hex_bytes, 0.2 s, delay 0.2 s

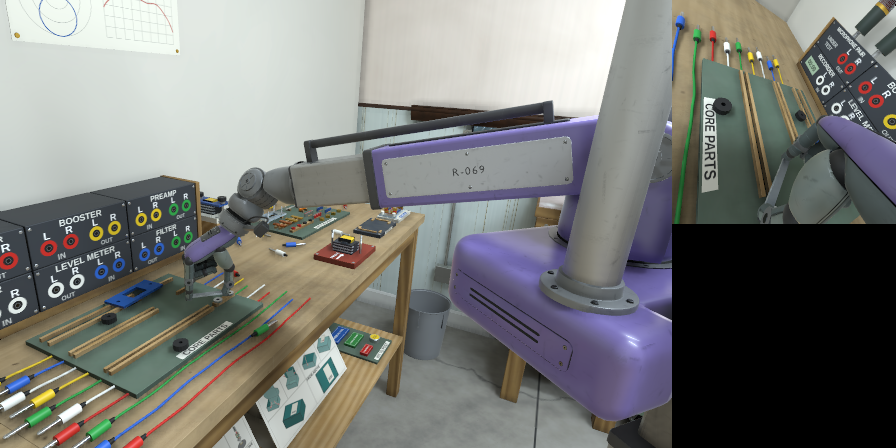R -235 413 766, 0 100 0, -93 0 -37, 29, tips 15 12 122, 15 79 123, 7 32 74, -8 29 68, -16 30 59. Base. Camera 466, 2 32 95, 100 -5 0

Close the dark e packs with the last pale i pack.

7E87E272F80280180ED99800800800800800800800800800800800800800800800800800800
